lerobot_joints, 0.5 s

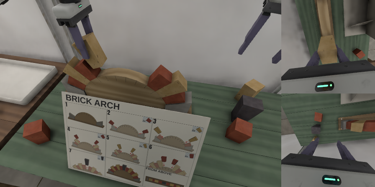R joints 135 52 -124 89 -70 88 -123, 508 -351 1137, 14 -4 -99, 46 89 3, 80. L joints 103 17 -97 41 -76 97 -78, 621 197 1076, -1 -6 -100, -98 21 0, 57. Torso joints 402. Base. Head 0 49. Camera 149 1 1368, 66 0 -76, 0 -100 0
{"right_j1.pos": 134.9, "right_j2.pos": 51.8, "right_j3.pos": -124.2, "right_j4.pos": 88.8, "right_j5.pos": -70.0, "right_j6.pos": 88.3, "right_j7.pos": -122.6, "right_grip.pos": 63, "left_j1.pos": 103.1, "left_j2.pos": 17.3, "left_j3.pos": -97.0, "left_j4.pos": 41.4, "left_j5.pos": -76.1, "left_j6.pos": 96.7, "left_j7.pos": -77.9, "left_grip.pos": 44, "t1.pos": 402.5, "forward.pos": 0.0, "left.pos": 0.0, "turn_left.pos": 0.0, "pan.pos": 0.0, "tilt.pos": 49.0}

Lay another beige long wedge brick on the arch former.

{"right_j1.pos": 122.4, "right_j2.pos": 55.4, "right_j3.pos": -124.3, "right_j4.pos": 84.2, "right_j5.pos": -85.6, "right_j6.pos": 79.8, "right_j7.pos": -109.0, "right_grip.pos": 63, "left_j1.pos": 102.0, "left_j2.pos": 17.8, "left_j3.pos": -97.2, "left_j4.pos": 43.2, "left_j5.pos": -76.3, "left_j6.pos": 95.2, "left_j7.pos": -76.8, "left_grip.pos": 37, "t1.pos": 403.2, "forward.pos": 0.2, "left.pos": -0.1, "turn_left.pos": 0.0, "pan.pos": 0.1, "tilt.pos": 49.0}
